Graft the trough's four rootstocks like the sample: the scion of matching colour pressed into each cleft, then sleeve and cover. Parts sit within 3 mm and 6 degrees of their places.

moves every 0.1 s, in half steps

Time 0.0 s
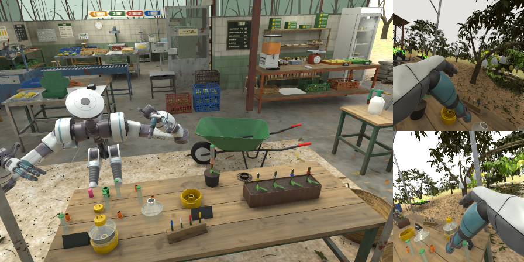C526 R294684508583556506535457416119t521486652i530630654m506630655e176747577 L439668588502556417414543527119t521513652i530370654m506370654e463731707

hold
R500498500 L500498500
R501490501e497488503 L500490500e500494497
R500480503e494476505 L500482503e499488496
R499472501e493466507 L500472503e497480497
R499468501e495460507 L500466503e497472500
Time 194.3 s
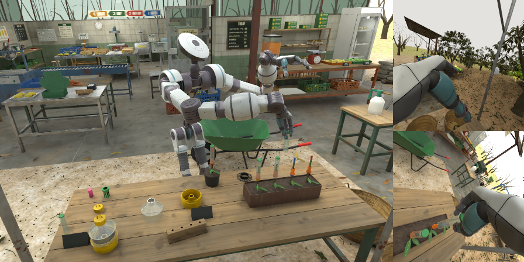C526 R626660558526595483560498580019t521537653i534577655m509577655e494625572 L661590651526556421410543501119t521514652i530370654m506370654e644662763

R581532498499488499500
R558526499497492500500
R531512496496496498500
R510504496
hold
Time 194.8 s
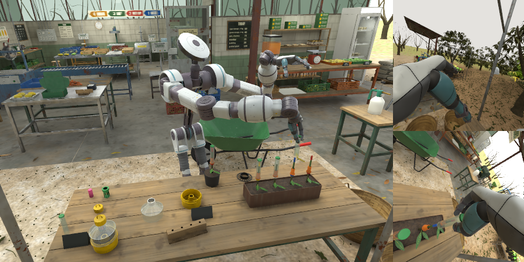C526 R640666558528595485554498584019t521538653i534577655m509577655e512626582 L662590652526556421410543501119t521514652i530370654m506370654e644662763

hold
hold
hold
R501500501
R501500501
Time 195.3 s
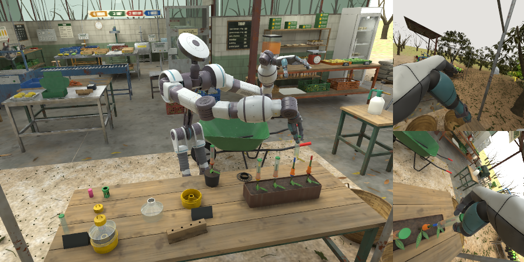C526 R640666558528595484554498584019t521538653i534577655m509577655e512626582 L661590651526556421410543501119t521514652i530370654m506370654e644662763

R500500500501500501500
R500500500
hold
hold
R500508497503500500500
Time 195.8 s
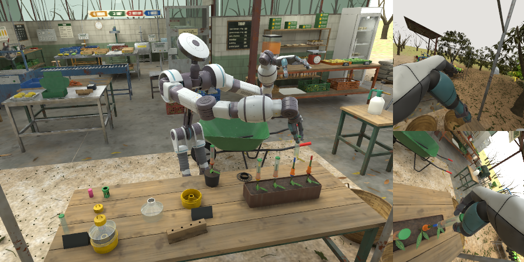C526 R640666558527595485554498584019t521538653i534577655m509577655e513625582 L661590651526556421410543501119t521514652i530370654m506370654e644662763

R500520497507500502500
R500540500
R501552501
R500566500
R500572500e498532504
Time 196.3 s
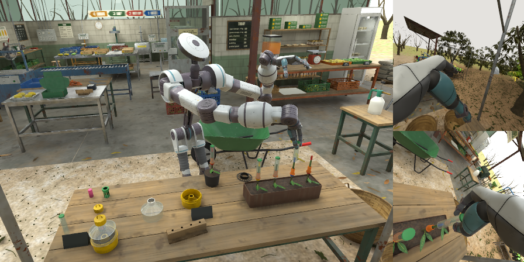C526 R640677558526596488554496584019t521538653i534577655m509577655e514632584 L661590651526556421410543501119t521514652i530370654m506370654e644662763

R500564500e500526503
R500546500
R500534500
R500528500
R500534500
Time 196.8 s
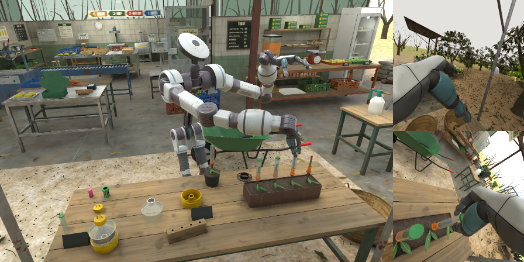C526 R640688558527596488554496584019t521538653i534577655m509577655e514637585 L661590651526556421410543501119t521514652i530370654m506370654e644662763

R499540501
R500536500
R500526500t501507498i499496498m500497498
R500516500t500502500i500499500m500499500
R500506500t500499500i500501500m500501500
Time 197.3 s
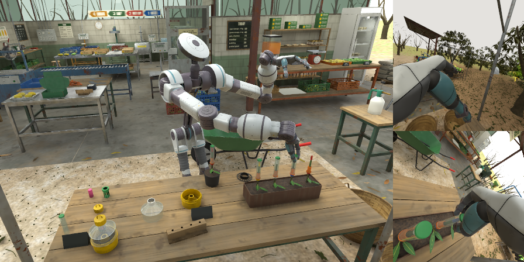C526 R640697558526596488554496584020t521537653i533577654m509577654e515642586 L661590651526556421410543501119t521514652i530370654m506370654e644662763

R500500500
Rt500499500i500501500m500501500
Ri500501500m500501500
Rt500497500i500503500m500503500
Rt501493500i500507500m500508500
Rt501491500i500509500m500510500
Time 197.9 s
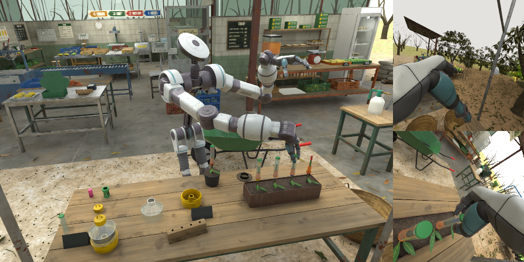C526 R640697558526596488554496584028t520533653i534582655m509581655e515642586 L661590651526556421410543501119t521514652i530370654m506370654e644662763

Ri500508500
Rt500497500
hold
R497500500
hold
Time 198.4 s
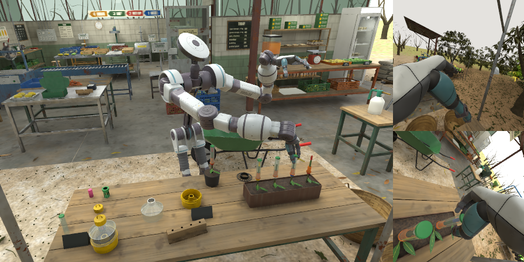C526 R640697558526596488554496584042t521527653i534589655m509589655e514642586 L661590651526556421410543501119t521514652i530370654m506370654e644662763

hold
hold
hold
R500482500
R499462499
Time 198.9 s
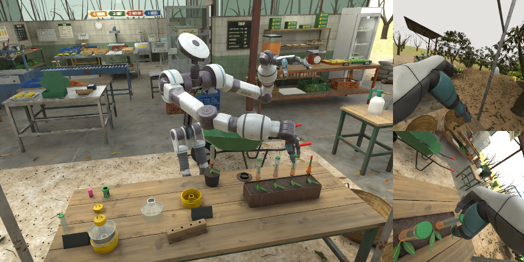C526 R640696558526596488554496584042t521527653i534589655m509589655e514642585 L661590651526556421410543501119t521514652i530370654m506370654e644662763

R489436496e480466480
R471428494500504500500e457466466
R440440486500514500500e411482445
R412466482500524500500e375500434
R394486479501528501500e358506433
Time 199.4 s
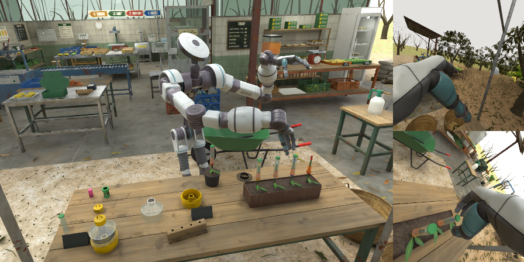C526 R629682555525596484562497579042t521527653i534589655m509589655e497636574 L662590652526556421410543501119t521514652i530370654m506370654e644662763

R389486478500528500500e360500445
R391486476500528500500e364494458
R392482478500528500500e370488468
R392488481501528501500e377488475
R392488478501528501500e381486483
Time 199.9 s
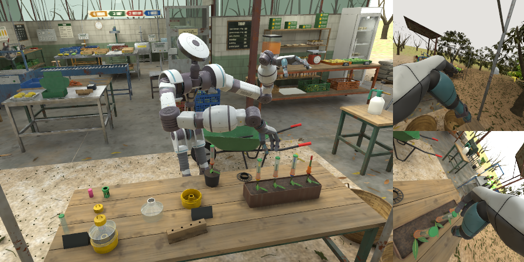C526 R600678549519595477580498560042t521527653i534589655m509589655e461634563 L661590652526556421410543501119t521514652i530370654m506370654e644662763

R392486475501526501500e384484490
R391488476501524501500e388484497
R392498478501524501500e391490503
R397500477501524501500e395490508
R398506478500528503500e399490512
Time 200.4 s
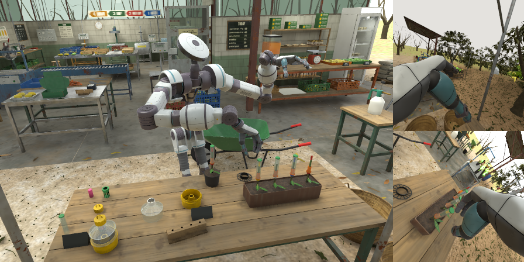C526 R568676543512596473593498537042t521527653i534589655m509589655e431630563 L661590651526556421410543501119t521514652i530370654m506370654e644662763

R399508480499532501500e400490516
R398512478499532501500e401492521
R394516476501528501500e403496527
R394514476501528501500e405496531
R394512476499528501500e407494534
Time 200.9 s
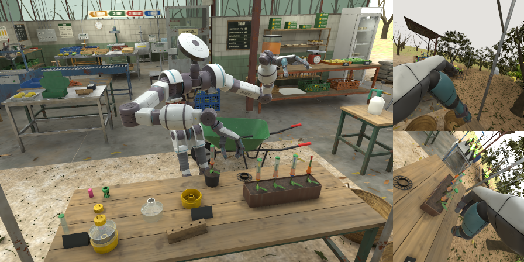C526 R540679537504595470599499510042t521527653i534589655m509589655e405628569 L661589651526556421410543501119t521514652i530370654m506370654e644662763

R392516478500528503500e410494537
R394514476500528503500e413494540
R394512476499528501500e418492543
R394518476499528501500e421494546
R392516475499528501500
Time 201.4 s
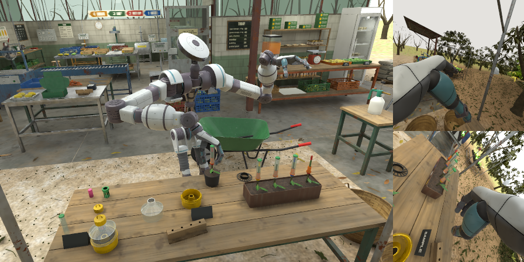C526 R511683530495595469599500484042t521527653i534589655m509589655e382627580 L661590652526556421410543501119t521514652i530370654m506370654e644662763

R392514475500528503500
R394514476500528503500
R394514476499528501500
R394514476499528501500
R394516476500528503500
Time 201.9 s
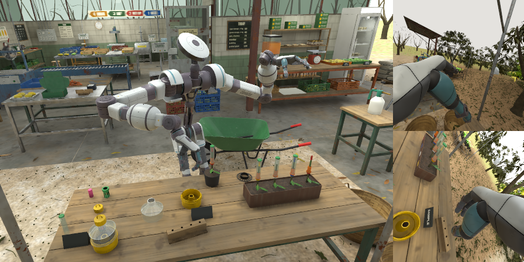C526 R482687524487595471592501460042t521527653i534589655m509589655e364625594 L661590651526556421410543501119t521514652i530370654m506370654e644662763

R394514476500528503500
R392516475499530501500
R392514475499530501500
R394514476499528501500
R394514476499528501500
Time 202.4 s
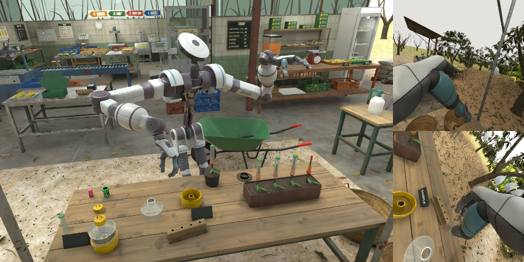C526 R454691518479594475578501437042t521527653i534589655m509589655e351621608 L661590651526556421410543501119t521514652i530370654m506370654e644662763

R392514475499528501500
R394514474500528503500
R394514474500528503500e475492538 Le501500501
R392516475499528501500
R392514475499528501500
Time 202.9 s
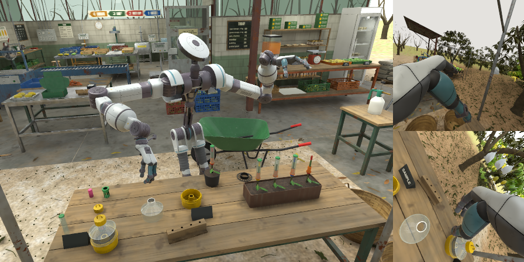C526 R425695512472594481559501419042t521527653i534589655m509589655e344618618 L661590651526556421410543501119t521514652i530370654m506370654e644662763

R392514475499528501500
R392514475499528501500
R392514475500528503500
R392514475498528504500
R394516474497530503500e492502515
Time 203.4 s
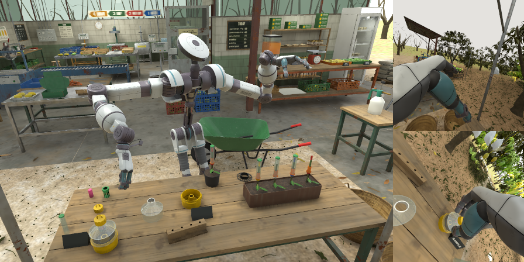C526 R396698506467594488537501407042t521527653i534589655m509589655e340615625 L661590651526556421410543501119t521514652i530370654m506370654e644662763

R394516474499530501500
R392514475499530501500
R392516475499530501500
R399518477497530503500
R405522477498530504500
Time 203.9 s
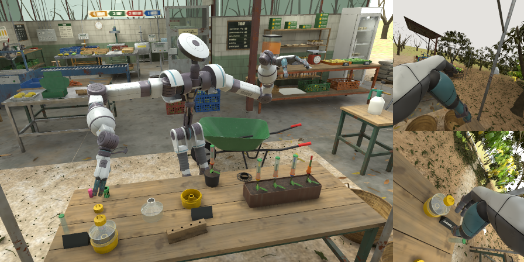C526 R368703500464593497509500400042t521527653i534589655m509589655e339615627 L661590652526556421410543501119t521514652i530370654m506370654e644662763

R405530477500526503500
R402536477499520501500
R401544475499520501500
R402548477499522501500
R405552477499524501500
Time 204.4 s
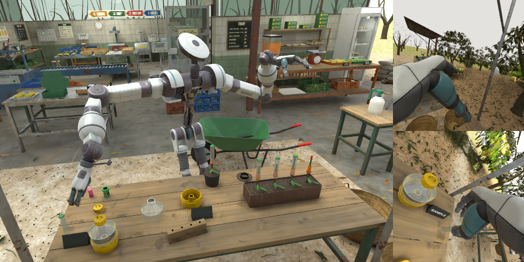C526 R345712494464593504490500400042t521527653i534589655m509589655e342617622 L661590652526556421410543501119t521514652i530370654m506370654e644662763

R405554477498524504500
R409552476498524504500
R418548479497520503500
R450530488499512501500
R480510496
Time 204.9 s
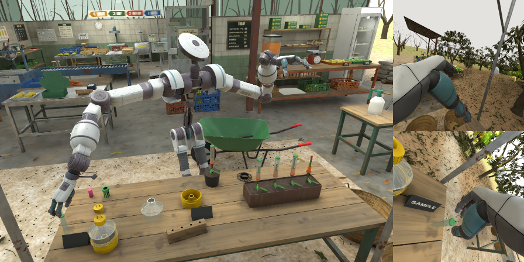C526 R322724490464593510472500404042t521527653i534589655m509589655e347622613 L661590651526556421410543501119t521514652i530370654m506370654e644662763

hold
hold
hold
hold
R501504499
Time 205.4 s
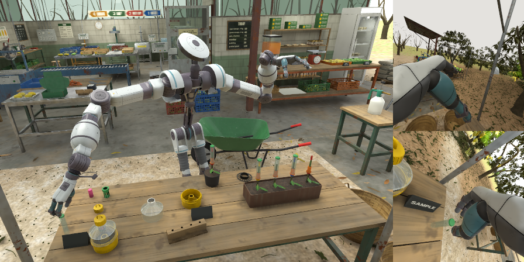C526 R323724490464593510472499404042t521527653i534589655m509589655e348622613 L661590651526556421410543501119t521514652i530370654m506370654e644662763

R503504497
hold
hold
hold
hold
R485508498500504500500
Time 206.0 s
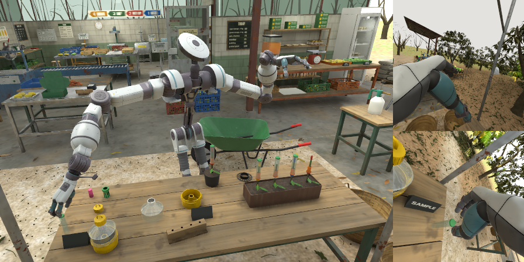C526 R323724489464593510472499404042t521527653i534589655m509589655e348623612 L661590651526556421410543501119t521514652i530370654m506370654e644662763

R471516494500508500500
R476514494
hold
hold
hold
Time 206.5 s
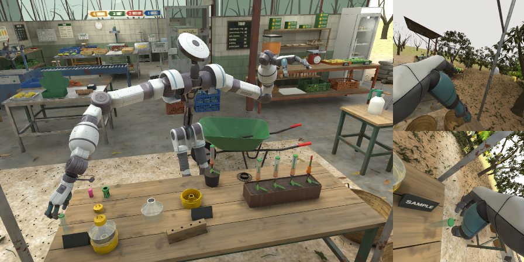C526 R319726488464593511469499405042t521527653i534589655m509589655e349624610 L661590651526556421410543501119t521514652i530370654m506370654e644662763

hold
hold
R500500500
hold
hold
hold
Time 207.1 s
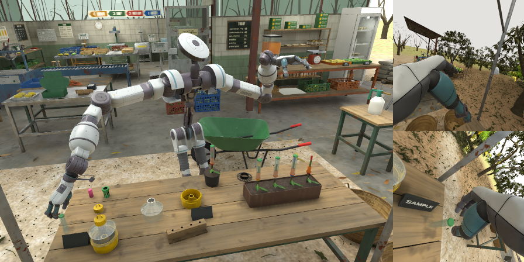C526 R319726489464593511469499405042t521527653i534589655m509589655e349624610 L661590651526556421410543501119t521514652i530370654m506370654e644662763

R499514501
R499532501
R499548501
R499552501499502501500t500504500i500498500m500497500
R500544503t500507500i500494500m500494500
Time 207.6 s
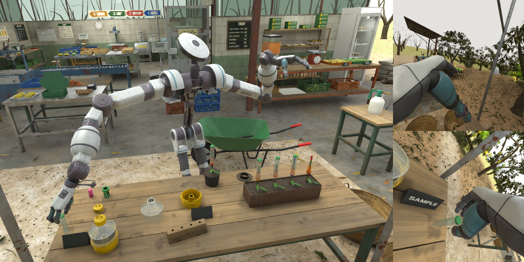C526 R319735489464593511468499405041t521527653i534589655m509588655e352627608 L661590651526556421410543501119t521514652i530370654m506370654e644662763

R501532501
R499516501t500506500i500494500m500494500
Rt500505500i500494500m500494500
Rt500504500i500494500m500494500
Rt500505500i500494500m500494500
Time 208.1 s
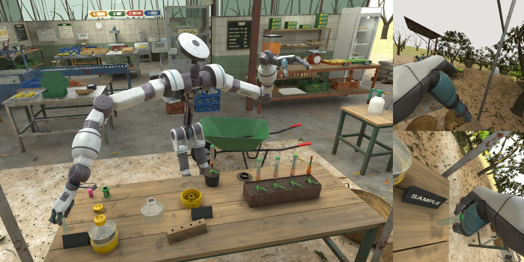C526 R319739489464593511468498405023t521536654i534580655m509579655e353629606 L661590652526556421410543501119t521514652i530370654m506370654e644662763

Rt500500499i500499500m500494500
Rt500502499i500498499m500499499
Rt501507498i499497499m500498498
Rt501511498i499495499m500498498
R500496500t501510498i499496499
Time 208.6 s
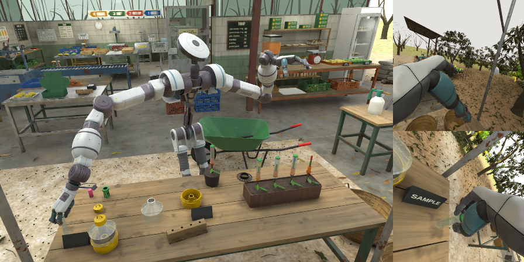C526 R319739489464593511468498405020t521537653i534578655m509577654e353629606 L661590651526556421410543501119t521514652i530370654m506370654e644662763

R503482500m500497499
R507466502500498500500i500495498
R525446504500494500500m500496499
R547434511500492500500
R571432517500488500500t501509498i499495499
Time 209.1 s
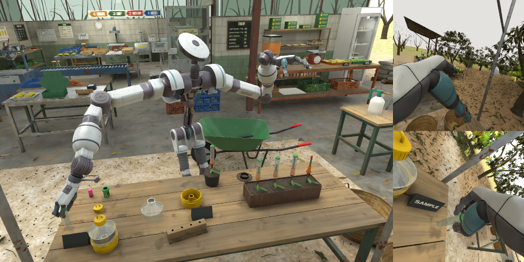C526 R326727490463593509472498404020t521537653i534578654m509576655e349624611 L661590651526556421410543501119t521514652i530370654m506370654e644662763

R584436519501484499500t501510498m500495498
R592438520501484499500t501511497i499494499
R592442520501484499500
R591442521501484499500
R591442521501484499500
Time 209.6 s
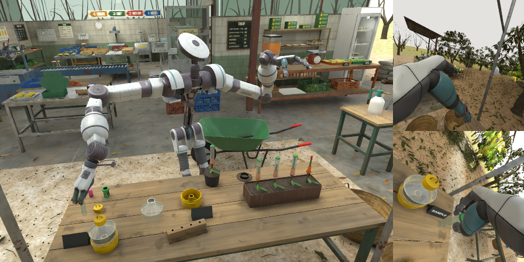C526 R350711496462593503487498401019t521538653i534578655m509576655e342616621 L661590651526556421410543501119t521514652i530370654m506370654e644662763

R591440521501484499500
R595442520501484499500e492494515
R595446520501486499500e494500511
R598454520501486499500
R601460520501482499500
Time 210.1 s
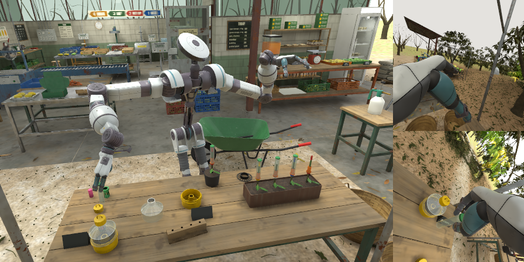C526 R375697501463593498501498400019t521538653i534578655m509576655e340614625 L661589652526556421410543501119t521514652i530370654m506370654e644662763

R603470523501480499500
R605474525500478500500
R606476524500478500500
R606480524501480499500
R606480524501482499500
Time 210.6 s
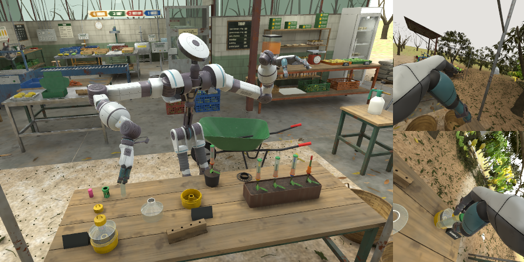C526 R400691506463593491518498402019t521538653i534578655m509576655e342615622 L661590652526556421410543501119t521514652i530370654m506370654e644662763

R606482524501482499500
R606482524501480499500
R603480523500480500500
R605480525500480500500
R605480522501482499500
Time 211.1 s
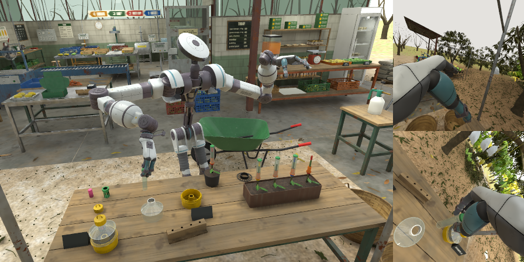C526 R431685513466593485537498407019t521538653i534578655m509576655e347618614 L661590652526556421410543501119t521514652i530370654m506370654e644662763

R605480522501482499500
R606480524500480500500
R606480524500480500500
R605480525500482500500e540516451
R603480523501482499500
